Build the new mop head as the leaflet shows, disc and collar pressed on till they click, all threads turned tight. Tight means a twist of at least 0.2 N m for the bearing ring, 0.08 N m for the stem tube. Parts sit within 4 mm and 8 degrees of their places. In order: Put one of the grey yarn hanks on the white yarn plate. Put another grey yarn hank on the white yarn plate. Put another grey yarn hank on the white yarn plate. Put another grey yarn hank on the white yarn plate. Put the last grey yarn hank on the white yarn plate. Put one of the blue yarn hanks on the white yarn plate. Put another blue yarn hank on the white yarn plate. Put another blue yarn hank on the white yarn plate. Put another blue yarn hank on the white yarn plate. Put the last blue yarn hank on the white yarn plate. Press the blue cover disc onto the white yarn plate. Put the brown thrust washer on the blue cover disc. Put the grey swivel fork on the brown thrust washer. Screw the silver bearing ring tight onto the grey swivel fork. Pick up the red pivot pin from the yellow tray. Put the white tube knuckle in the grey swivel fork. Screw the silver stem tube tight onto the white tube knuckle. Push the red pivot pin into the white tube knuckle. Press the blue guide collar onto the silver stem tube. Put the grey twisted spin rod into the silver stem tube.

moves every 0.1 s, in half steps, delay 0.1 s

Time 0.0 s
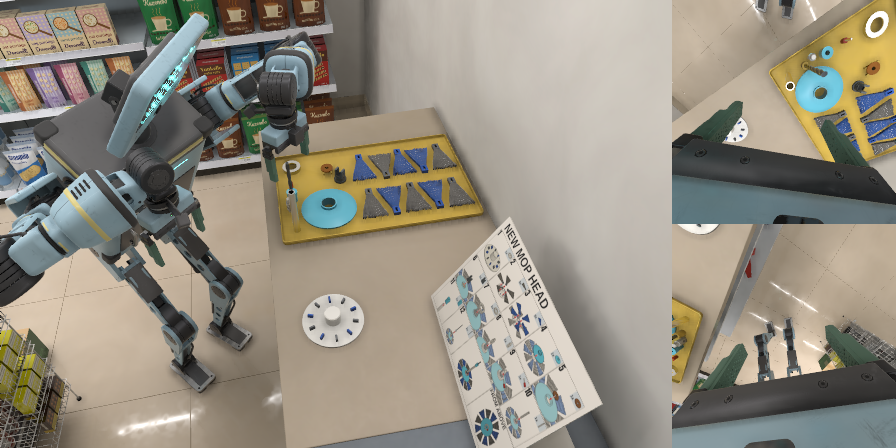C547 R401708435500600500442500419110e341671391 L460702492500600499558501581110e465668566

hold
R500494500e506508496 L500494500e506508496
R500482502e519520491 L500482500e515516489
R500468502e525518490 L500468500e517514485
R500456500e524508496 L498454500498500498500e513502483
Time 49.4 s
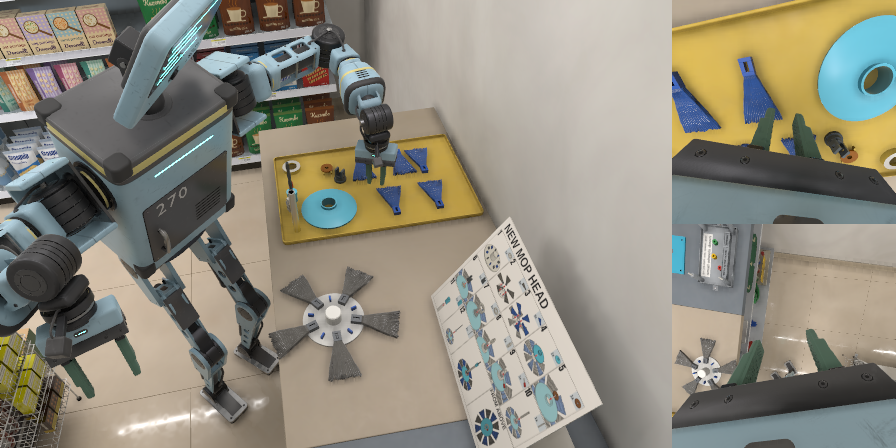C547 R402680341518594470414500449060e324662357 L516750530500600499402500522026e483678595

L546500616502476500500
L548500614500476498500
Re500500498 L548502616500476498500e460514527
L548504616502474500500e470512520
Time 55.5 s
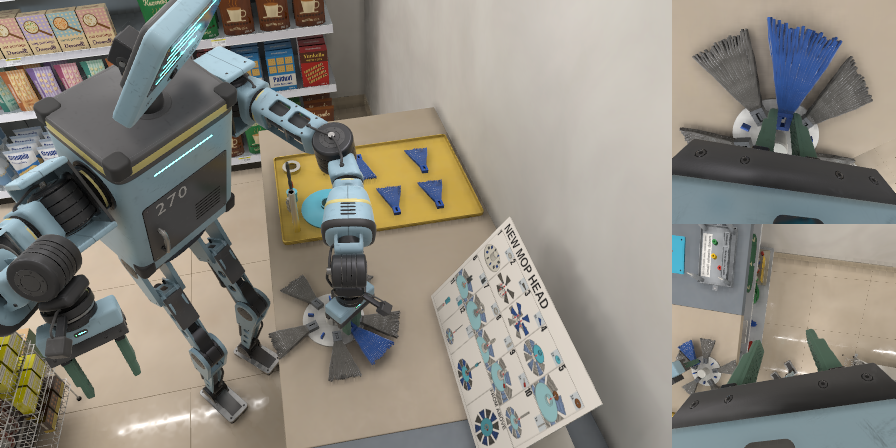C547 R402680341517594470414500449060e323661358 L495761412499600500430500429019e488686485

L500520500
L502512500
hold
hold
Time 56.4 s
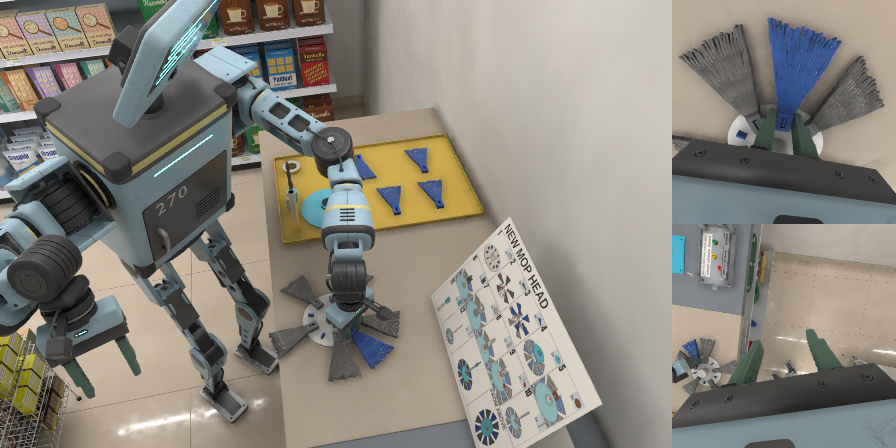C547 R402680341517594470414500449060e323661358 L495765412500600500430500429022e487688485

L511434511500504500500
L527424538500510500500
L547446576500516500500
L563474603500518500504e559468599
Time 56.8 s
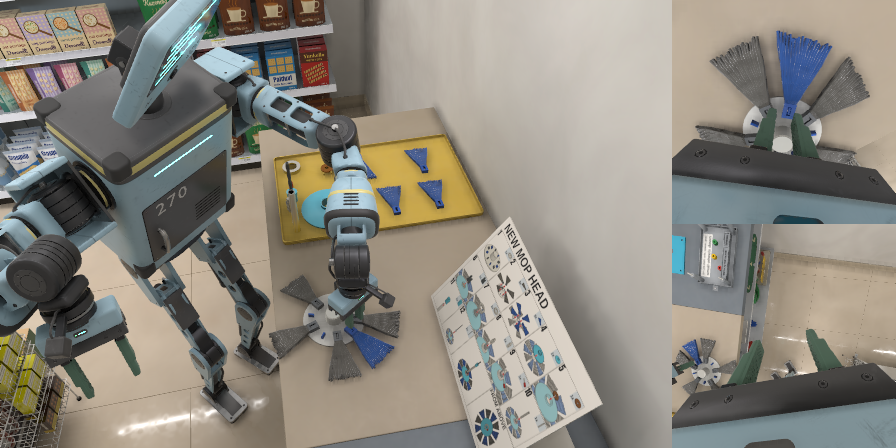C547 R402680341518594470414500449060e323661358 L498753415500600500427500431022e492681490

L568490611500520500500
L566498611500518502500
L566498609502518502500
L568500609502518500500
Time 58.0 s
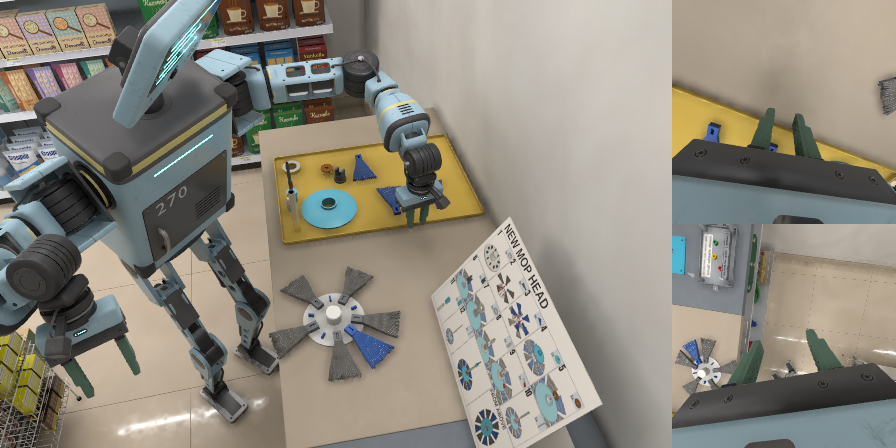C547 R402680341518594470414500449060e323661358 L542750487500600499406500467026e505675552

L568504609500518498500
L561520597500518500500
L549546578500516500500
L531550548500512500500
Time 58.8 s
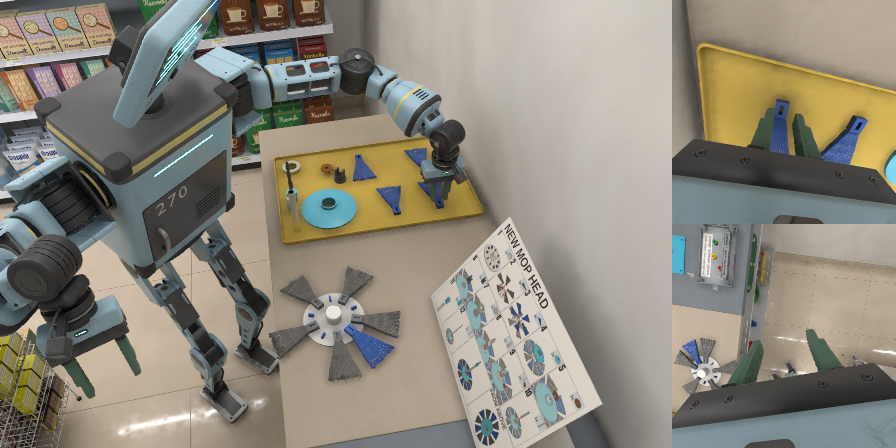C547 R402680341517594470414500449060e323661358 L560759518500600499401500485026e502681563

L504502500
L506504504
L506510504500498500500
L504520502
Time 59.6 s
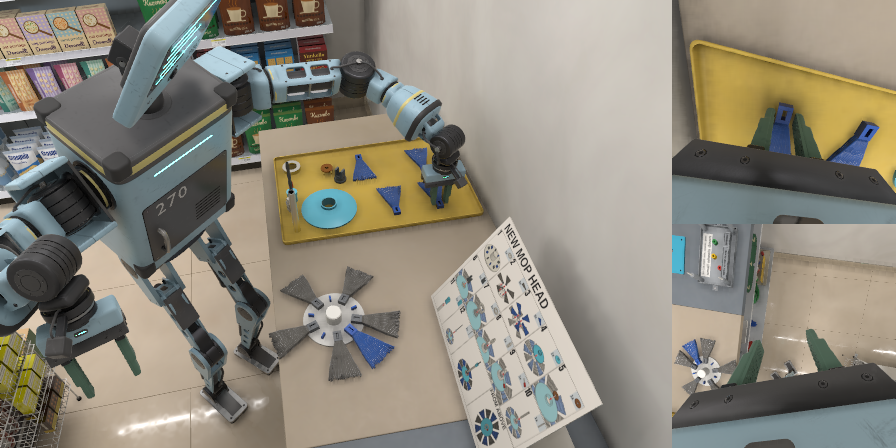C547 R402680341517594470414500449060e323661358 L561764518500600500401500485026e502683562

L500502500500500500486
hold
hold
hold
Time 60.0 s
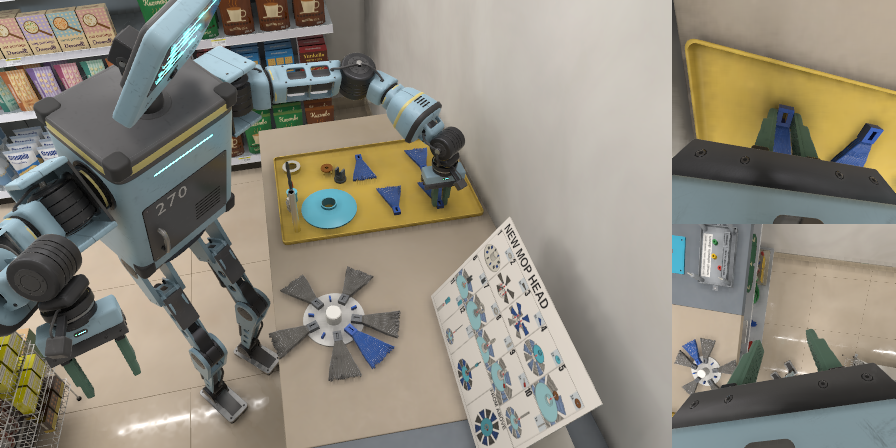C547 R402680341517594470414500449060e323661358 L561765518500600500401500485019e503684561

L496478496500504500500
L491438487500510500492e499468512
L475424464500522500500
L449442430502536500500
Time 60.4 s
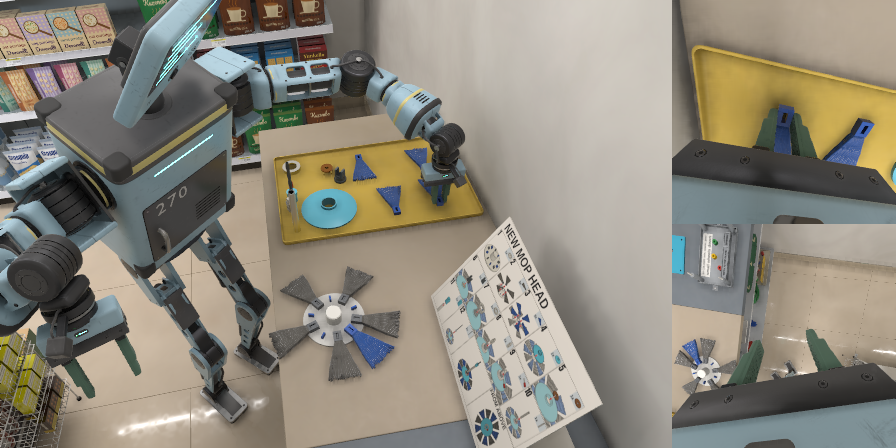C547 R402680341517594470414500449060e323661358 L560759517500600500401500488019e502680563

L431470407502542500500
L425490396500542500500
L425500394500540500500e511494453
L423502394500540500500e512492443
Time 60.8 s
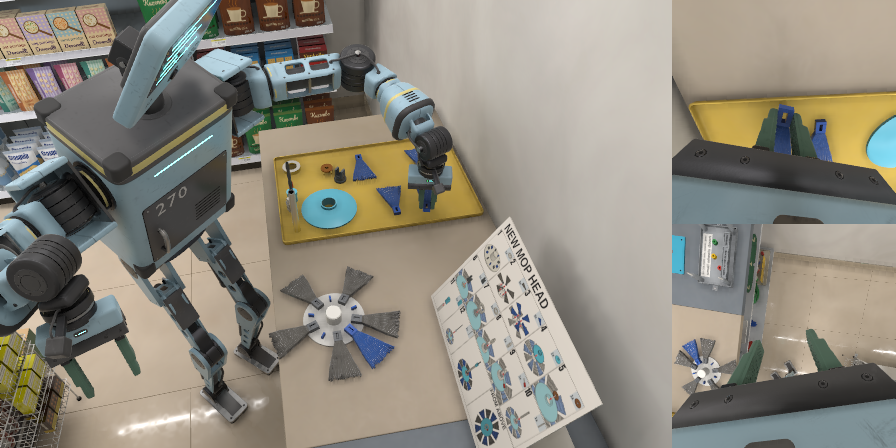C547 R402680341517594470414500449060e324661358 L547751498501600500401501517019e503677559

L423502396498540502500e513496437
L423504396500540502500
L425502396500542500500
L425502394498542500500
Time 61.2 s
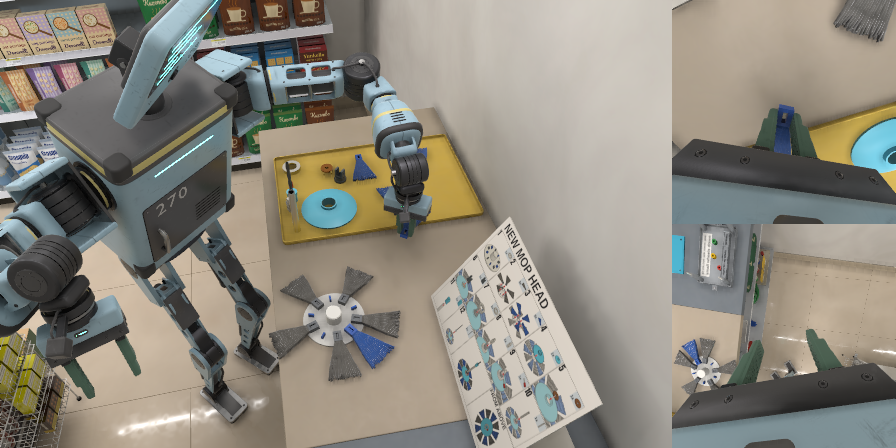C547 R402681341517594470414500449060e324662358 L530751475500600500411500546019e506676545

L423504396498540502500
L423502396500540500500e491500405
L423502396500540500500e485500401
L425502394500540500500e477504400
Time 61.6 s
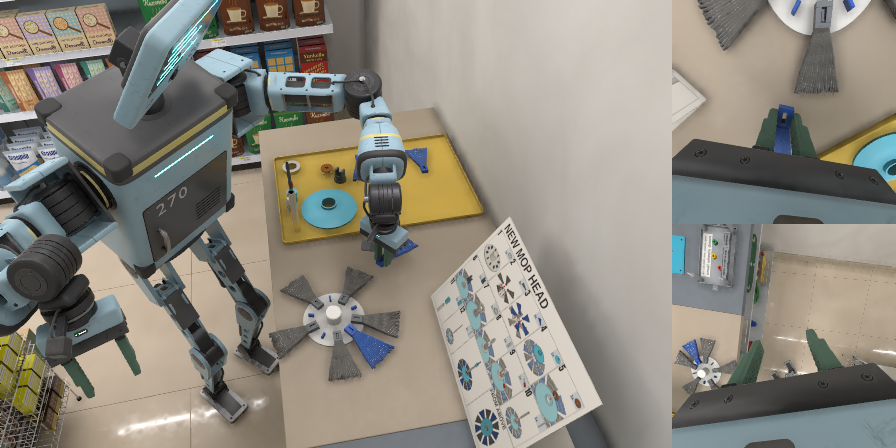C547 R402680341517594470414500449060e324662358 L514752452500600500430500571019e506677526

L433514407500536500500e475514408
L447522424498528500500e473518426
L465526453498518500500
L485510481498508500500
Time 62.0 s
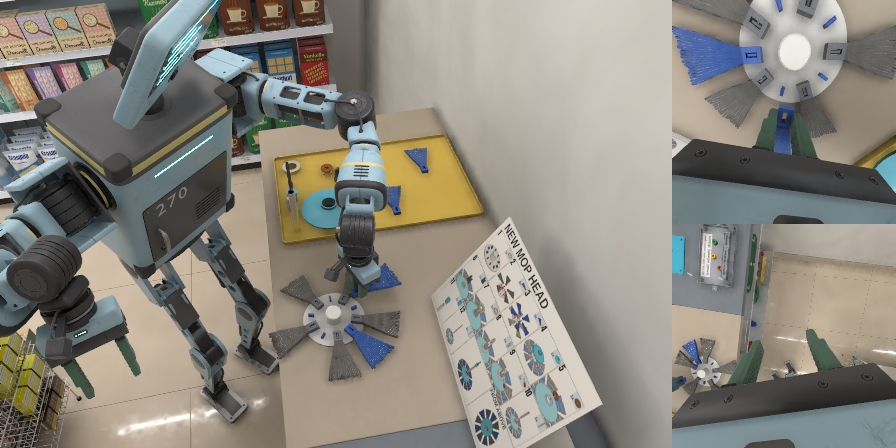C547 R402681341517594470414500449060e324662358 L499755432500600500451500587019e500679506

hold
hold
L500500500
L500508498
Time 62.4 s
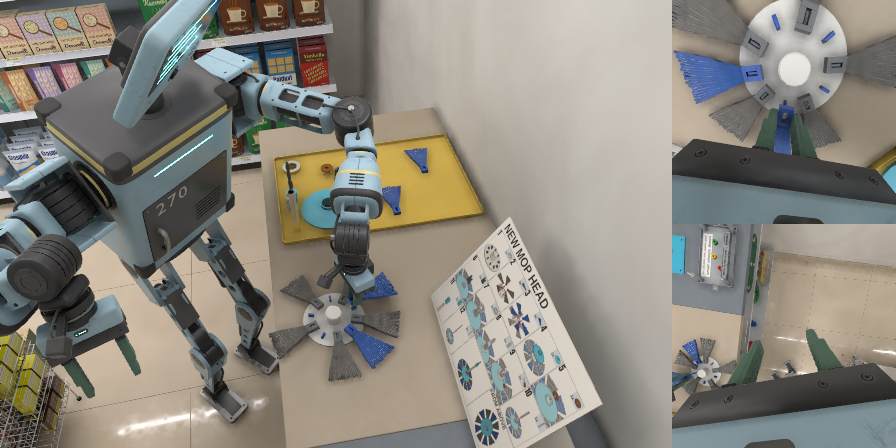C547 R402680341517594470414500449060e324661358 L498756429500600499454501589019e499680503

L500522500
L500530500
L500530500500498500500
L502524500
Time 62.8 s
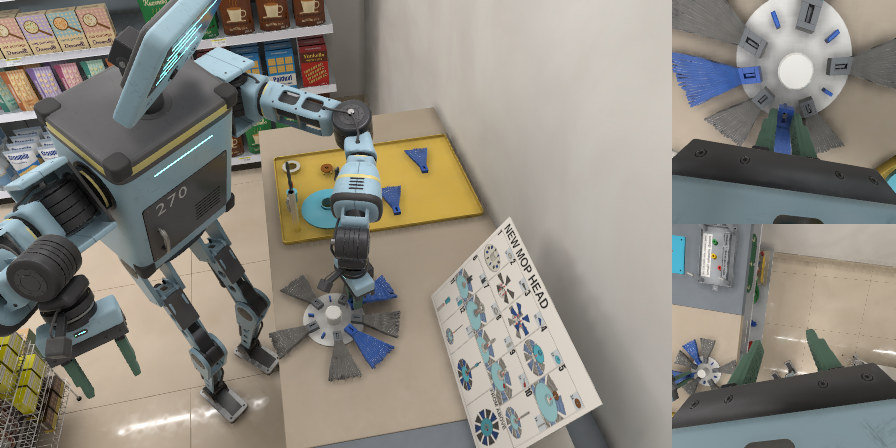C547 R402680341517594470414500449060e324661358 L498760429500600500454500589019e499683503

L502522500
L500518500
hold
hold
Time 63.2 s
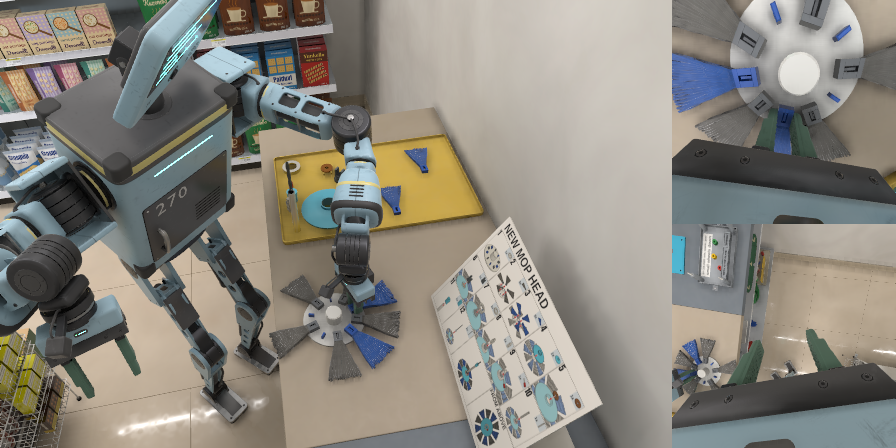C547 R402680341517594470414500449060e323661358 L498765429500600500454500589019e498685502

hold
L500504500500500500510
L500504500500500500503
L500502502
L504494502
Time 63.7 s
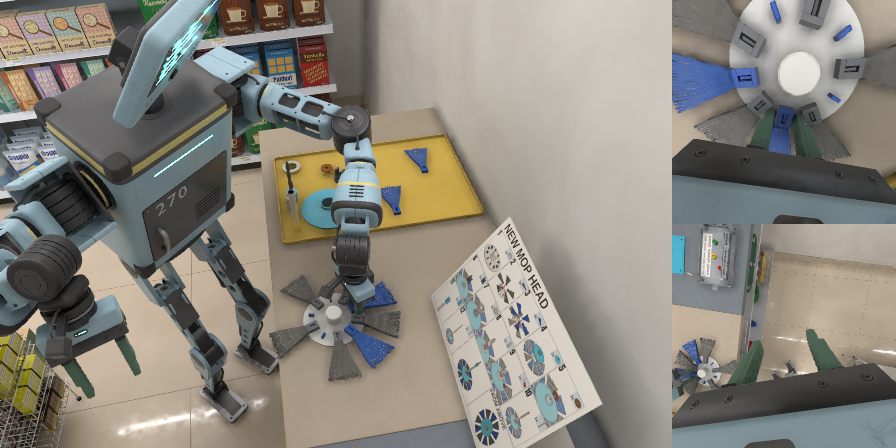C547 R402680341517594470414500449060e324662358 L498765429500600500454500589027e498686502

L507470509500498500500
L509432517500492500500
L521424544500482500500
L538446583500474500500
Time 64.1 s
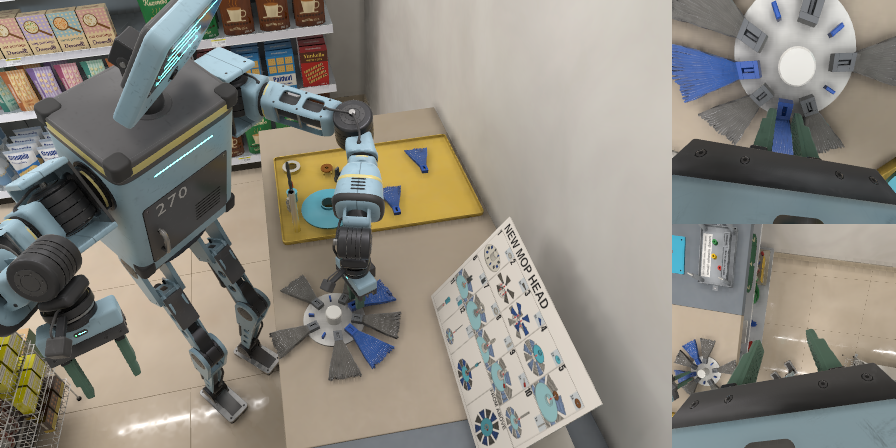C547 R402680341517594470414500449060e324661358 L499758431500600500451500587022e500682505

L550474612500468500504
L555492620500466500500e524482616
L553500620502468502500e514488613
L553500620502470502500e504494613
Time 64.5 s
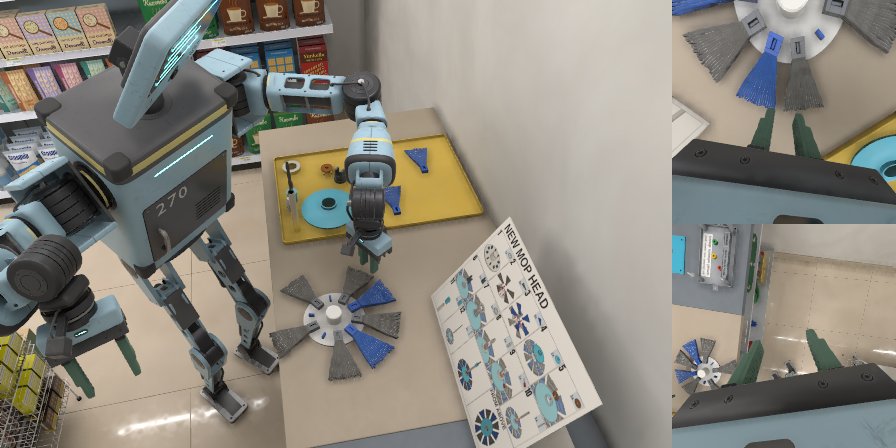C547 R402680341517594470414500449060e324662358 L509750453501600499433501574026e506676527

L553498620500470500500e494496612
L553500620500468500500e486498607
L553502620502468500500
L556502618502468500500
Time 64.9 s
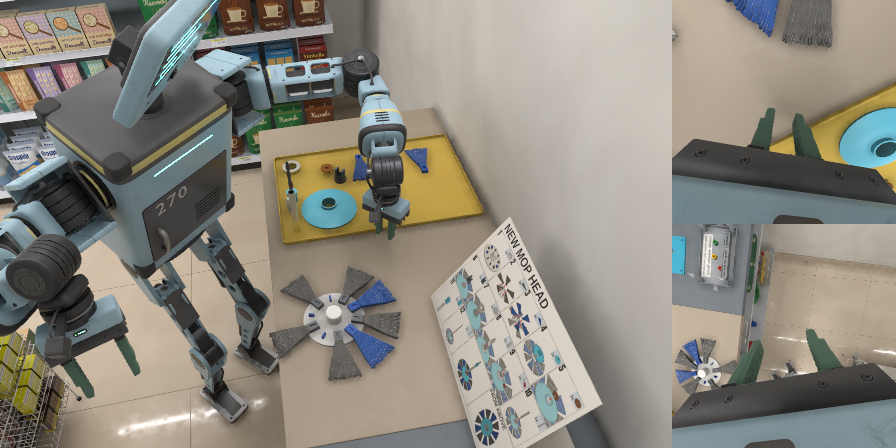C547 R402680341518594470414500449060e323661358 L520750479500600499417501556026e505675552

L556500618500470500500
L553500620500470500500
L553500620502468500500
L555500620502468500500
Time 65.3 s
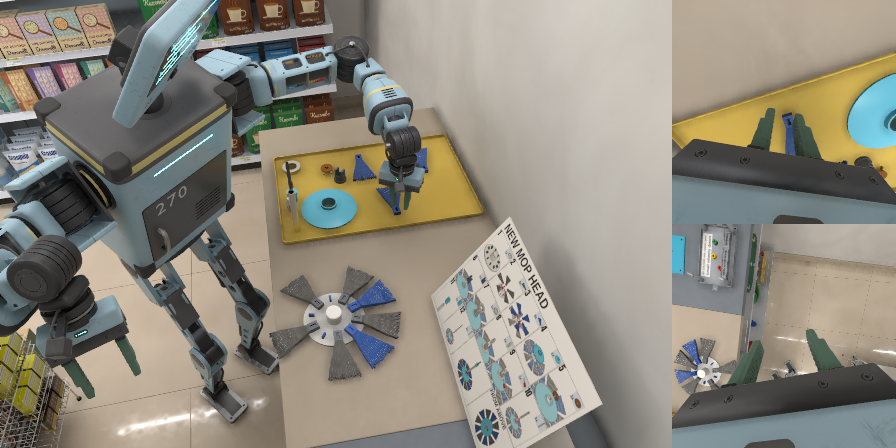C547 R402680341517594470414500449060e323661358 L532750506500600499406500535026e498676573

L554500618500468500500
L554502618500470500500
L554502618502470500500
L556504618502468500500
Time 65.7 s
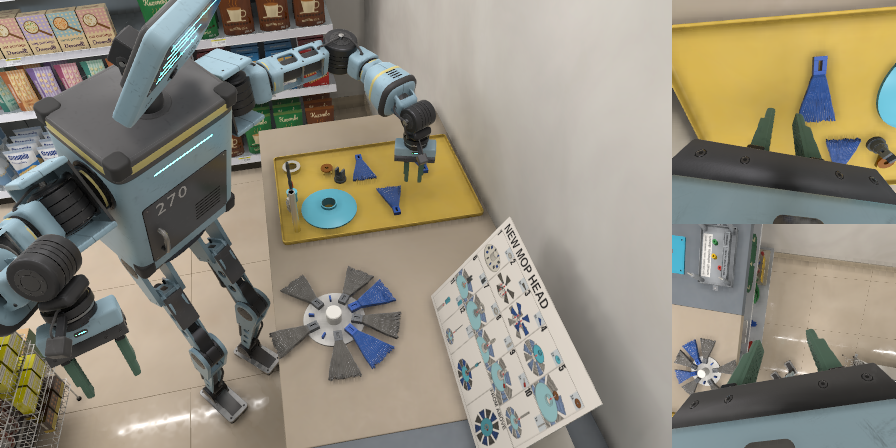C547 R402680341518594470414500449060e323661358 L543750532500600499401500512026e491678586

L550518606500470498500
L538546585500472498500e498504504
L524548556500480500500
L512524523
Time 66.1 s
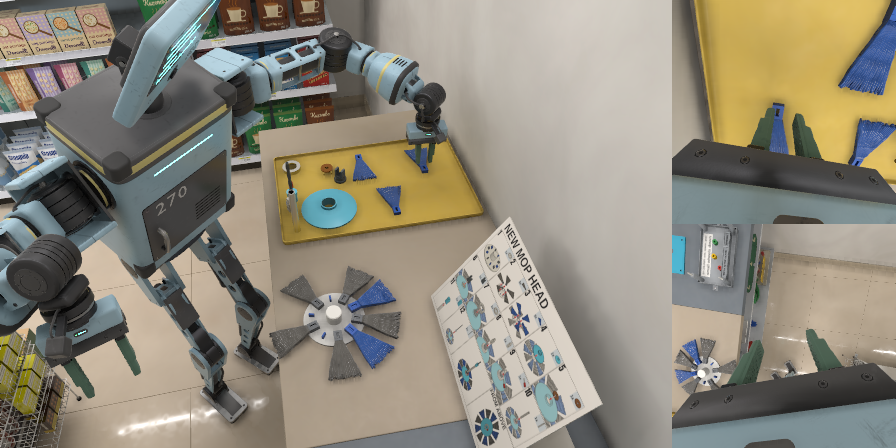C547 R402680341518594470414500449060e323661358 L553755556500600500401500489026e488679589

hold
hold
hold
hold
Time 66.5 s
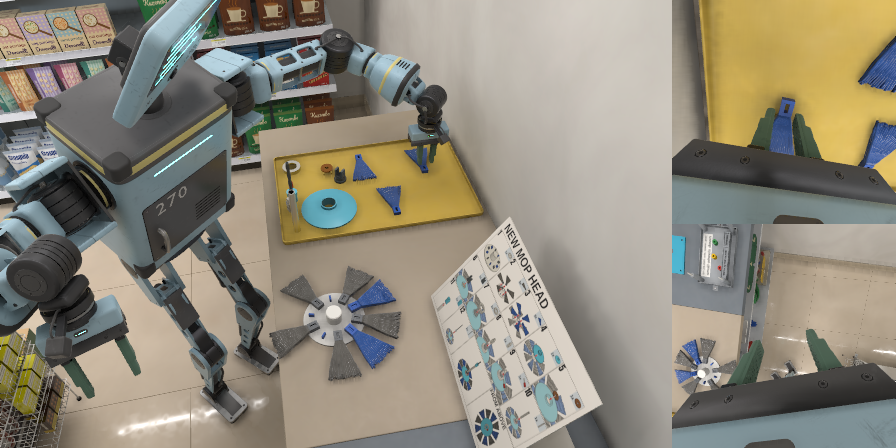C547 R402680341518594470414500449060e323661358 L555758559500600499401500486026e488679589

L498504498502496500500
L496508496
L496516496500498500500
L498522498
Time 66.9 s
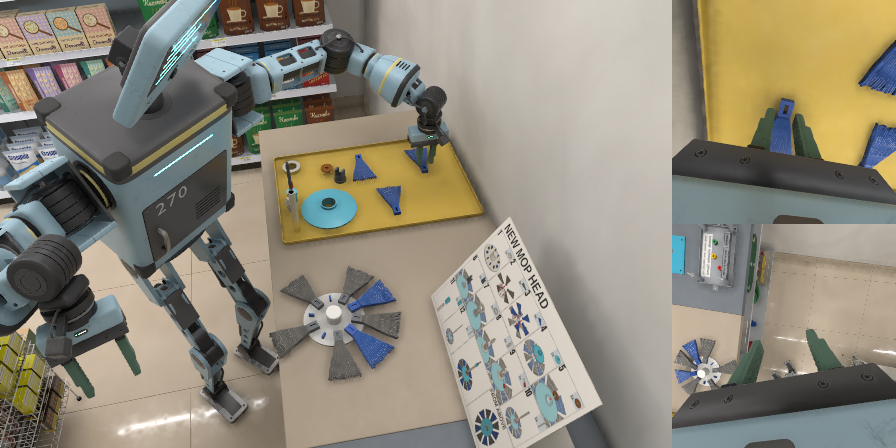C547 R402680341517594470414500449060e323661358 L554759558500600500401500484026e489679589

L498526500
L500522500
L500514500
L500504500500500500486
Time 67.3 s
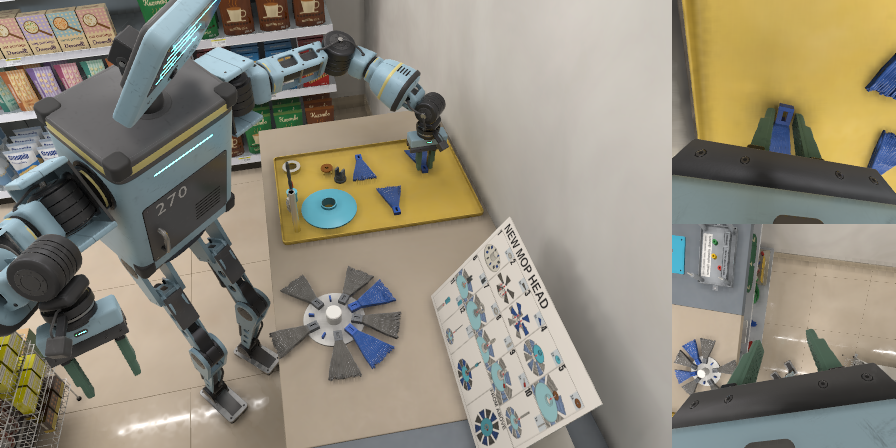C547 R402680341517594470414500449060e323661358 L554764558500600500401500483026e489680587

L500500500
hold
hold
L498492500500500500492
L495458492
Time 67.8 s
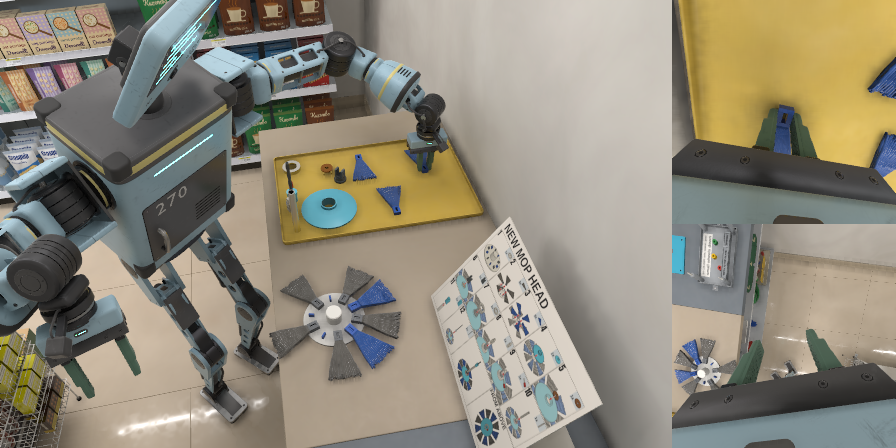C547 R402680341517594470414500449060e323661358 L554765558500600500401500484019e490680587

L486424477
L464430441
L442458410502500500500
L434484391
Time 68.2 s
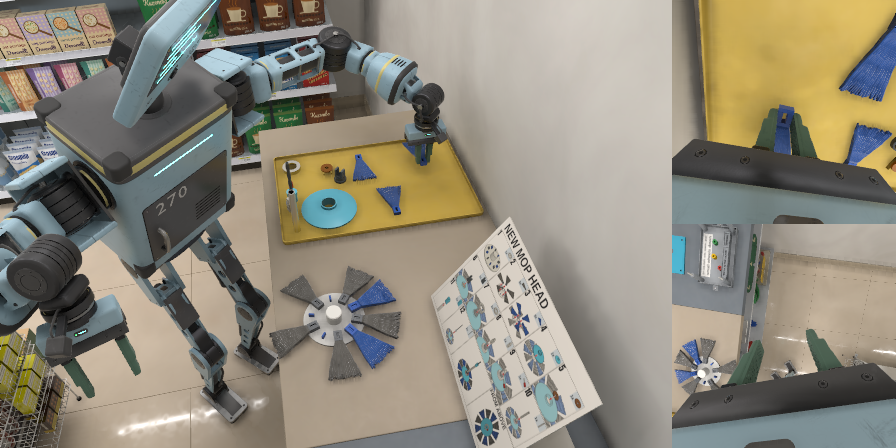C547 R402680341517594470414500449060e323661358 L550753551500600500401500483019e487678591

L434496387e520492475
L432504387e527490466
L432502387
L430502389
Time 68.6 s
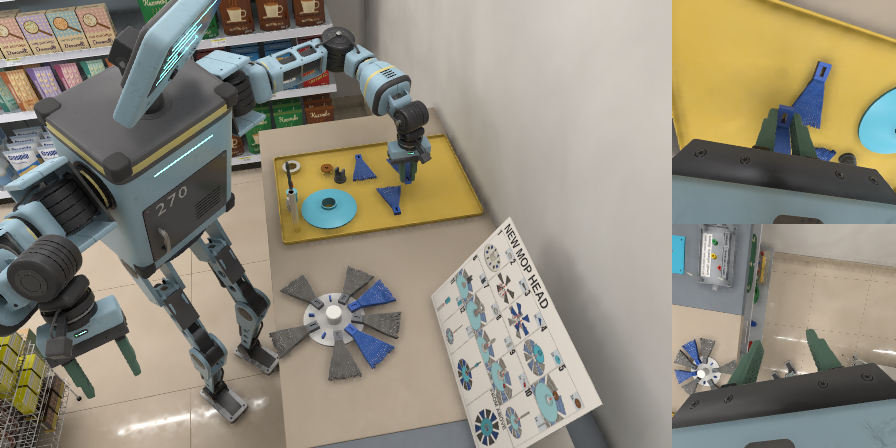C547 R402680341517594470414500449060e324662358 L536751527501600501401501483019e491677586

L430502389
L430504387e537494427
L432502387e538492415
L432502389e535494408
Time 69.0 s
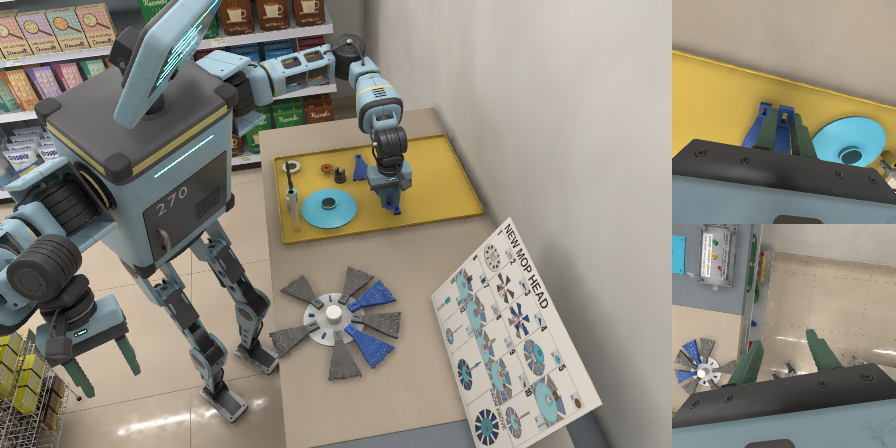C547 R402680341517594470414500449060e324662358 L521751502500600500401500483019e499676572

L430504389e529500402
L432500387e524500395
L432502389e516502389
L432504389e508504384
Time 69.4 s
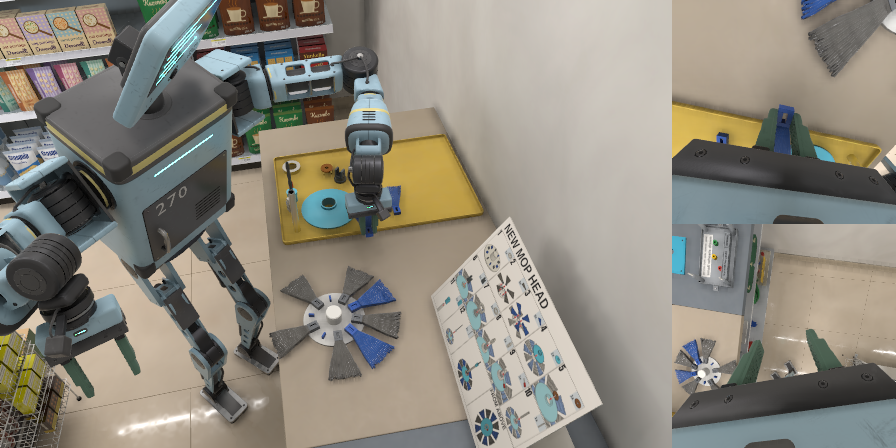C547 R402680341518594470414500449060e323661358 L506752477500600500401500483019e505675551

L432498385e501502382
L430504389e491508381
L434504391e482510386
L445512408e477514404
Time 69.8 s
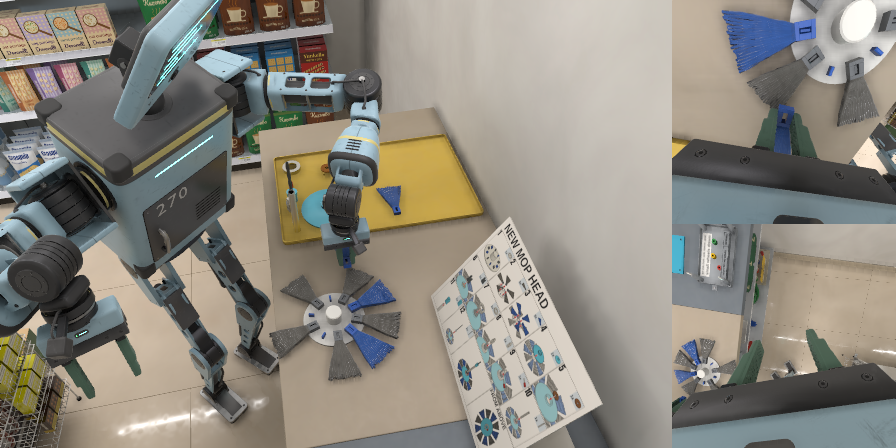C547 R402681341517594470414500449060e324662358 L491753452500600501401500483019e506676524

L459528435e479522428
L479518464e487512463
L493508489
hold
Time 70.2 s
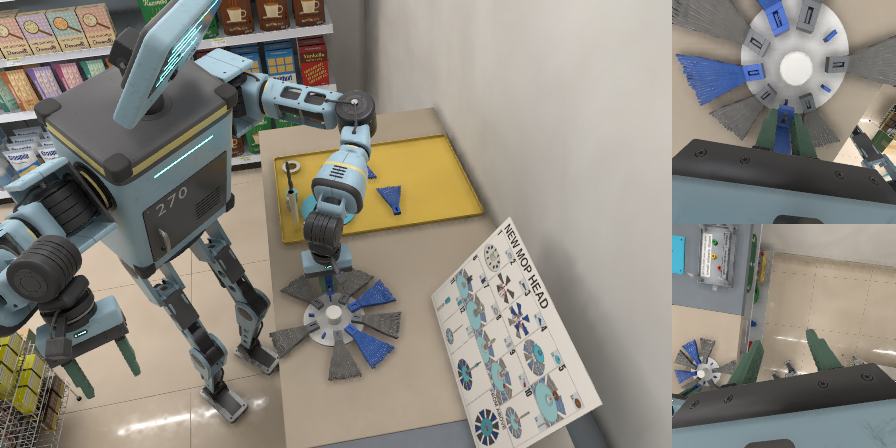C547 R402680341517594470414500449060e324662358 L482756437500600500401500483019e501680508

hold
hold
hold
L502514500500498500500
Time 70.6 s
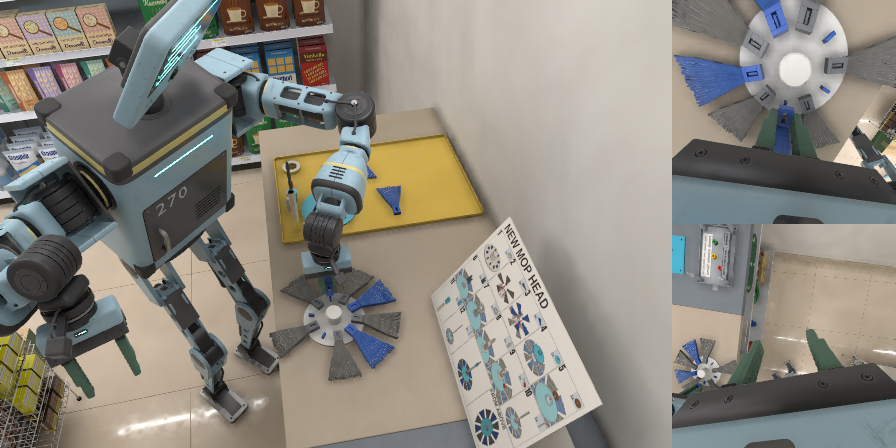C547 R402680341517594470414500449060e324662358 L482756437500600500401500483019e501680508

L500528500
L500532500498498500500
L500526498
L500524500
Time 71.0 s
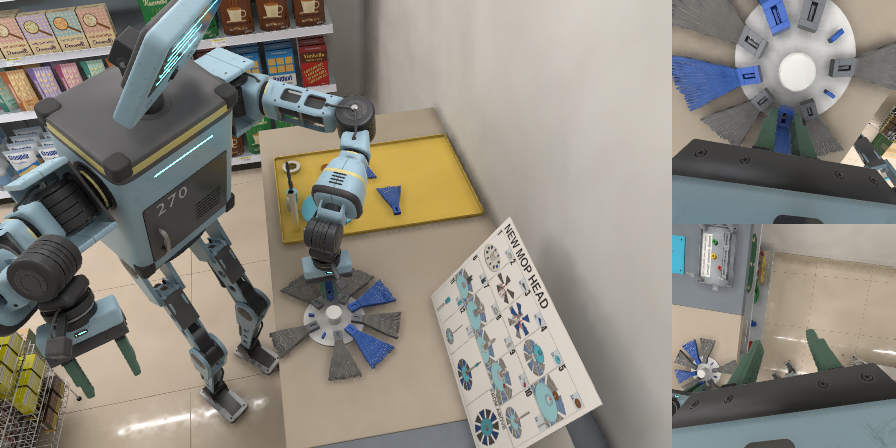C547 R402680341517594470414500449060e324662358 L482762437500600499402500482019e501682508

L500520500
L500512500
hold
hold
L500504500500500500510
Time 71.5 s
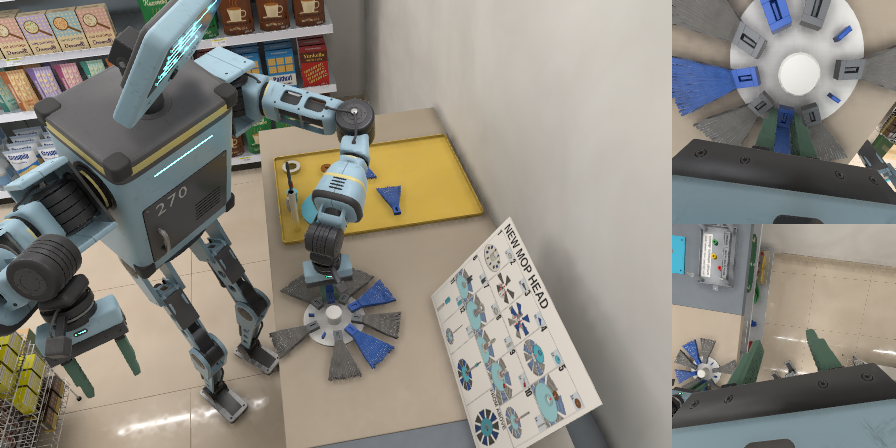C547 R402680341517594470414500449060e324661358 L482765437500600499402500482019e501685507

L500504500500500500503
L500500500
L500494504
L501472508
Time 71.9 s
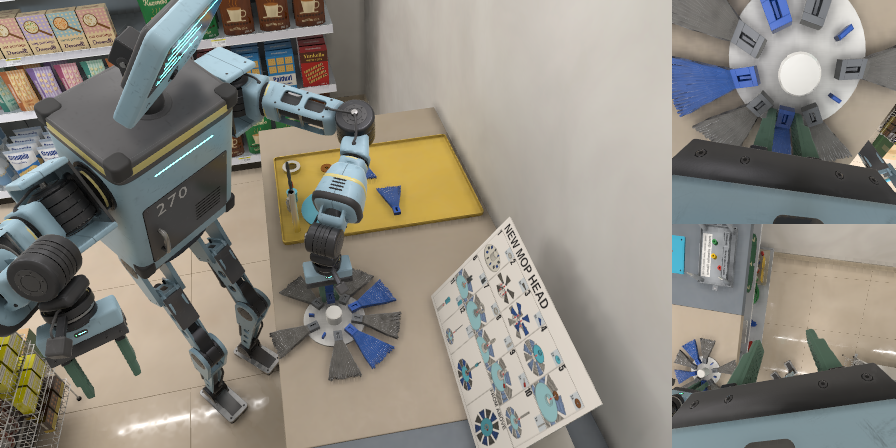C547 R402680341517594470414500449060e324662358 L482765437500600499402500482022e501685507

L507438513
L522426534
L543444567
L559470593502502500504e523474598
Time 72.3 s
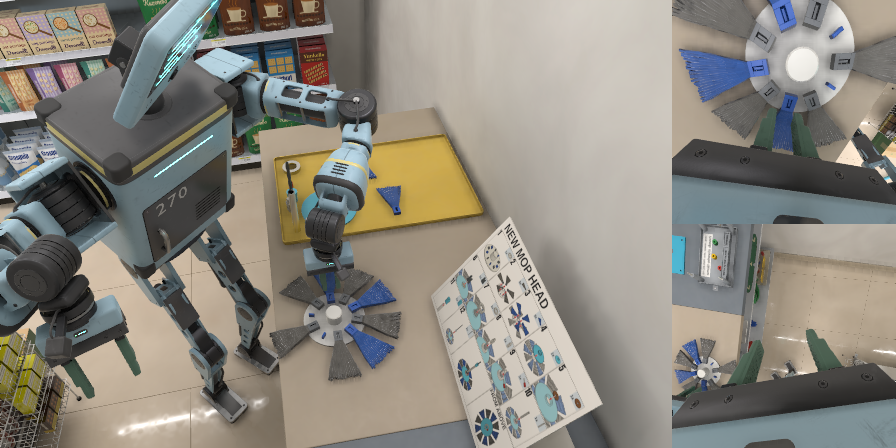C547 R402680341518594470414500449060e324661358 L484754441500600499402500482022e503679513

L565488601e516482605
L565498603e508492609
L565500601e500496610
L565502601500502500500e494498606
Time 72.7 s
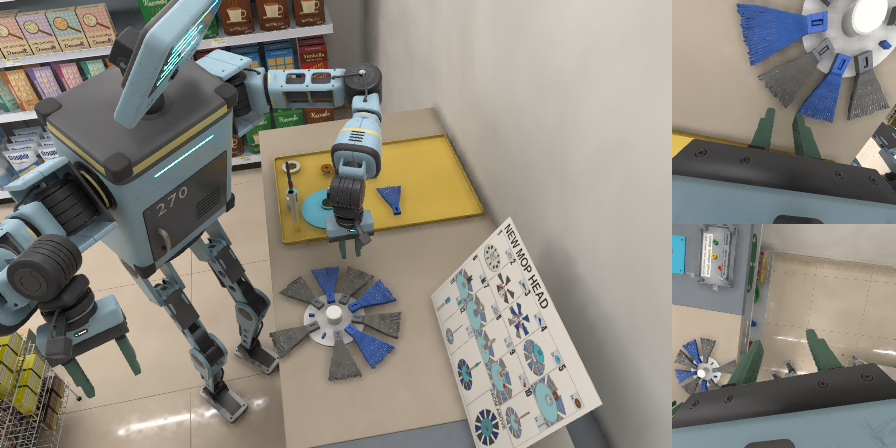C547 R402680341518594470414500449060e323662358 L498750462500600499401500483026e506675536

L565500601
L565500603
L567498601
L567502603502502500500
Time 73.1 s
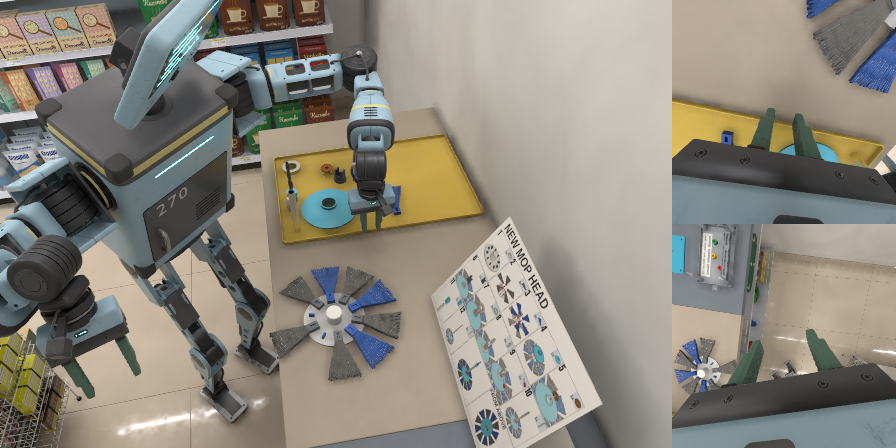C547 R402680341518594470414500449060e324662358 L511750485500600499401500484026e504675559

L565504601e468500576
L558520590e474504556
L545546569e484512533
L529550544
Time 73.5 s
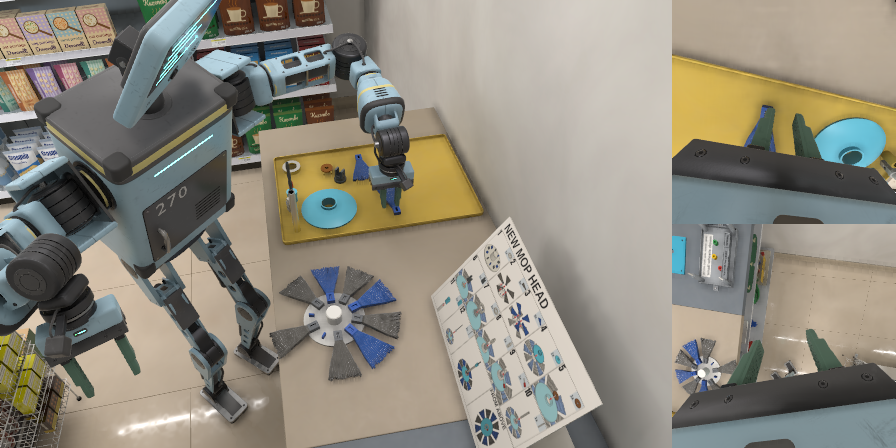C547 R402680341518594470414500449060e323661358 L525752506500600499401500485026e497676575

L515522519
L502504504500502500500
hold
hold
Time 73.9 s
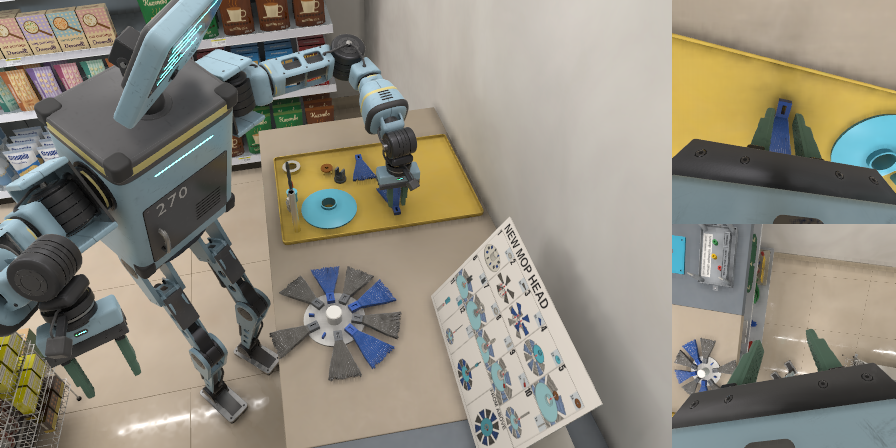C547 R402680341517594470414500449060e324662358 L529758513500600500401500485026e496678577

L502514500
L502526502500498500500
L500530502
L500526500
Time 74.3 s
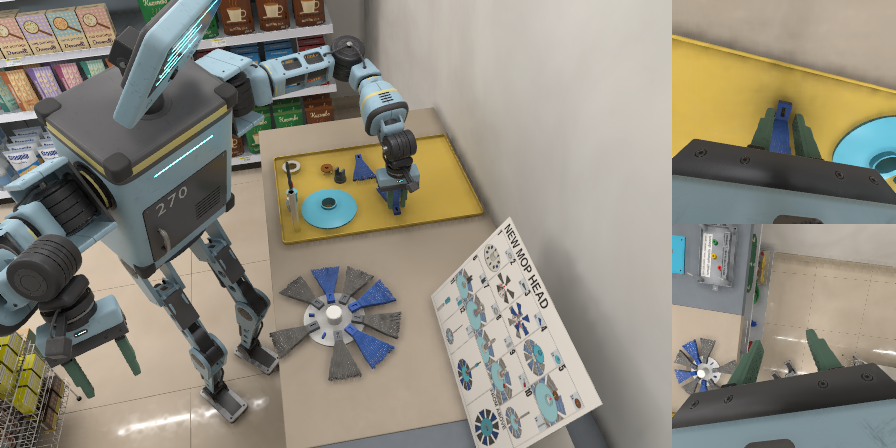C547 R402680341517594470414500449060e324662358 L529761513500600500401500485026e496679577

L500516500
L500506500500500500486
L500500500
hold
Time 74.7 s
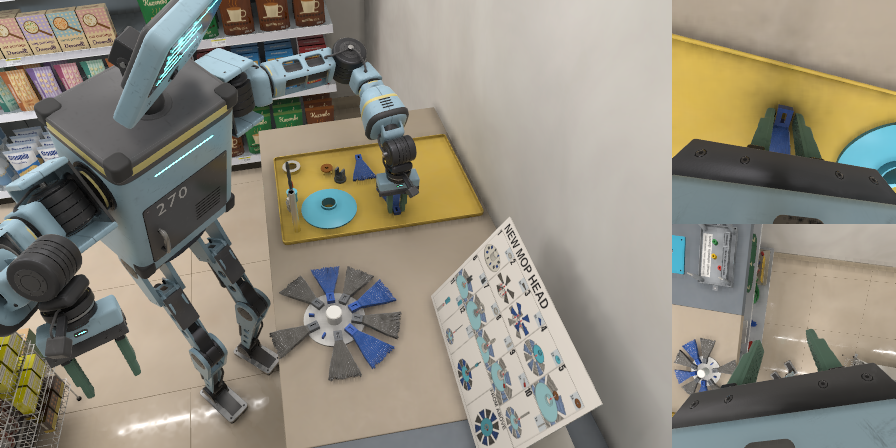C547 R402680341517594470414500449060e324662358 L529765513500600500401500485022e497680576

hold
L500494498
L495460492500494498492
L485426481500484498500
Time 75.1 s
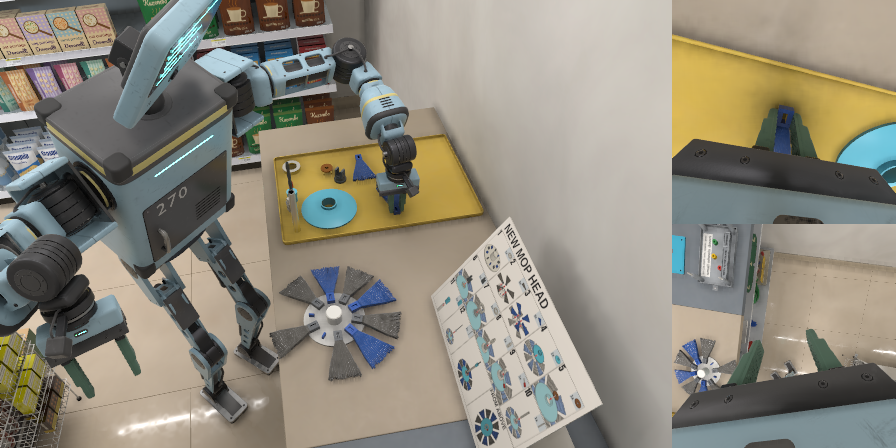C547 R402680341517594470414500449060e324662358 L529763512500600500401500484019e497680576

L464432449500470500500
L442458418502460502500e524482452
L433482399502458502500e531486430
L431494395500458500500e532492418
